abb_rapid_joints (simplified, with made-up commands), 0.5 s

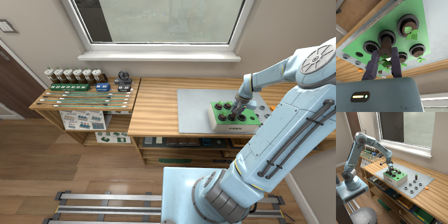R joints 43 26 24 114 -28 49 -4, 466 -180 171, 0 1 -100, 32 95 1, 28. Torso joints 497. Base. Camera 16 187 699, 63 2 -78, 3 -100 0
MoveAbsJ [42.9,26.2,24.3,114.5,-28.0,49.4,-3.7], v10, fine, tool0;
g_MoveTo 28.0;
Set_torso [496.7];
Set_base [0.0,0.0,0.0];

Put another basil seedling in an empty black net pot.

MoveAbsJ [40.9,30.2,21.9,116.8,-28.7,42.1,0.8], v100, fine, tool0;
g_MoveTo 23.3;
Set_base [0.0,-0.1,0.0];
